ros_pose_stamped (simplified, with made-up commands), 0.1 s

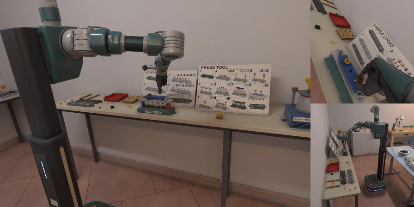R 541 -255 147, 0 0 -100, 87 49 0, 11, tips 15 27 124, 15 61 126, 7 45 62, -10 42 56, -22 42 51. Base. Camera -548 -750 457, 85 42 -31, 42 -91 -8
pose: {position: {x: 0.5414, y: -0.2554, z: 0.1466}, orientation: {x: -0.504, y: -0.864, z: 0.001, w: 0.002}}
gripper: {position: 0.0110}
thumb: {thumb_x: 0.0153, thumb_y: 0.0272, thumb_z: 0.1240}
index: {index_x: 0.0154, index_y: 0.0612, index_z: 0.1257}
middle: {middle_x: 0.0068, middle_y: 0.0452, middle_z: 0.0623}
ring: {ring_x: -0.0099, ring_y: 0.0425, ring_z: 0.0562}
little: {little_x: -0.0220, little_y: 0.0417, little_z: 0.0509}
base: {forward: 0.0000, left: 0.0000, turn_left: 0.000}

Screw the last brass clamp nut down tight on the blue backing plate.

pose: {position: {x: 0.5415, y: -0.2549, z: 0.1419}, orientation: {x: -0.504, y: -0.864, z: 0.002, w: 0.002}}
gripper: {position: 0.0000}
thumb: {thumb_x: 0.0160, thumb_y: 0.0399, thumb_z: 0.1203}
index: {index_x: 0.0173, index_y: 0.0481, index_z: 0.1206}
middle: {middle_x: 0.0068, middle_y: 0.0453, middle_z: 0.0624}
ring: {ring_x: -0.0100, ring_y: 0.0419, ring_z: 0.0565}
little: {little_x: -0.0217, little_y: 0.0417, little_z: 0.0509}
base: {forward: 0.0000, left: 0.0001, turn_left: 0.000}
